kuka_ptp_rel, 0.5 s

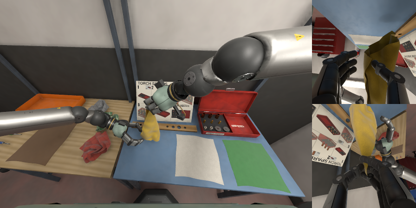R joints 130 37 -104 136 -46 -2 53, 444 23 359, 39 54 -74, -81 59 0, 0, tips 0 -9 145, 23 -1 145, 0 9 149, -23 -4 145. L joints 92 62 -120 117 -19 34 -39, 404 82 161, -17 -87 -46, 98 -20 0, 35, tips 0 27 145, 23 -25 147, 0 -25 147, -23 -25 147. Torso joints 794. Base. Head 0 45. Camera 136 1 673, 70 0 -71, 0 -100 0

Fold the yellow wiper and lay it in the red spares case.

L: PTP_REL {A1 -0.22, A2 -0.62, A3 0.07, A4 -0.43, A5 0.00, A6 0.36, A7 -0.11}
L: GRIP(34.9)
